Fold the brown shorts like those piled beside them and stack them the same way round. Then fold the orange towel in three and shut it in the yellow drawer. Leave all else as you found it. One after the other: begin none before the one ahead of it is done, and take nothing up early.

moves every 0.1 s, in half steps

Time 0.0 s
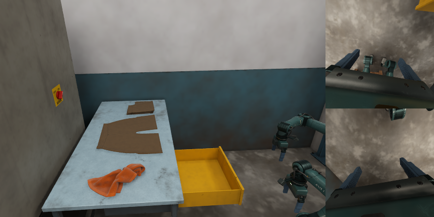C524 R692717535499600501490501400110e754673577 L658714435500600500510500599110e685669366

hold
R500496500 L500496500
R500488500e500488500 L500488500e500488500
R500478500e500476500 L500478500e500476500
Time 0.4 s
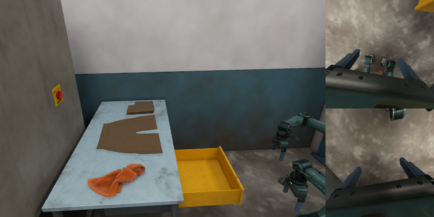C524 R692716535499600501490501400110e754672577 L658713435500600500510500599110e685668366

R500468500e500466500 L500468500e500466500
R500460500e500464500 L500460500e500462500
R500450500e499458498 L500450500e501458502
R500450500e498456501 L500448500e501456502
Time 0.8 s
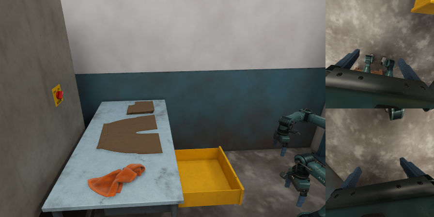C524 R692707535499600501490500400110e754664577 L658704435500600500510500599110e685659366

R500460500e500462500 L500460500e500460500
R500466500e500464500 L500468500e500464500
R500462500e500460500 L500462500e500460500
R500462500e500460500 L500462500e500460500
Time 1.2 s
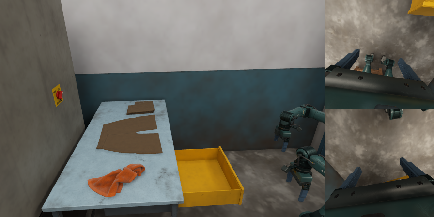C524 R692697535499600501490501400110e753655577 L658694435500600500510500599110e685650366

R500460500e500462500 L500462500e500462500
R500462500e500462500 L500462500e500462500
R500462500e500460500 L500460500e500460500
R500460500e500460500 L500458500e500460500
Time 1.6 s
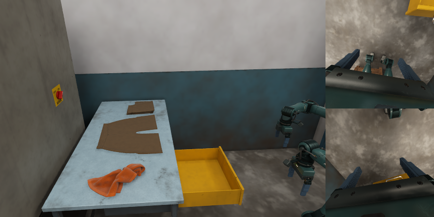C524 R692688535499600501490501400110e753646577 L658685435500600500510500599110e685642366

R500456500e500458500 L500458500e500458500
R500460500e500458500 L500460500e500458500
R500460500e500458500 L500458500e500458500
R500458500e500458500 L500458500e500458500
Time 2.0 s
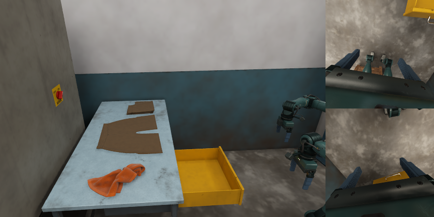C524 R692679535499600501490501400110e753637577 L658676435500600500510500599110e685632366

R500458500e500458500 L500460500e500458500
R500458500e500458500 L500458500e500458500
R500460500e500458500 L500458500e500458500
R500464500e502458499 L500464500e500462500
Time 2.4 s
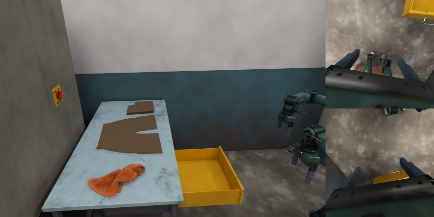C524 R692670535499600501490501400110e753628577 L658667435500600500510500599110e685623366

R500472500e502462501 L500474500e500466500
R500486500e502478499 L500486500e499480498
hold
hold
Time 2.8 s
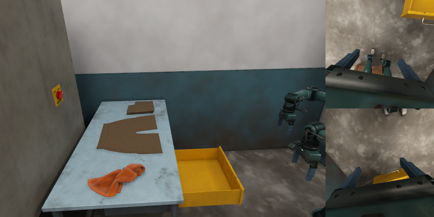C524 R692667535499600501490501400110e754623577 L658664435500600500510500599110e685618366

hold
hold
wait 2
B500499500
B501497500
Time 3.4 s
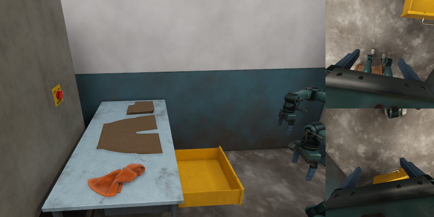C524 R692667535499600501490501400110e754623577 L658664435500600500510500599110e685619366

B501495501
B502494501
B502492501
B503490501
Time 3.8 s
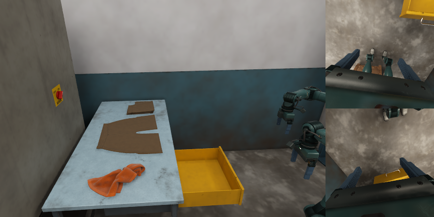C524 R691667538499600501490501400110e753623580 L657664438500600500510500600110e685619368

B503489501
B504488502
B504486502
B504484502
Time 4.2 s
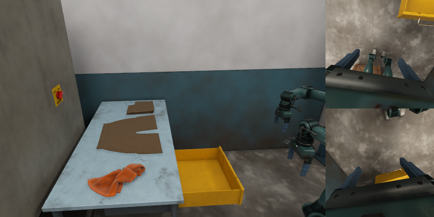C524 R690667544499600501491501400110e751623585 L656664443500600500509500600110e684619374

B505482502
B505481502
B506480502
B506479503
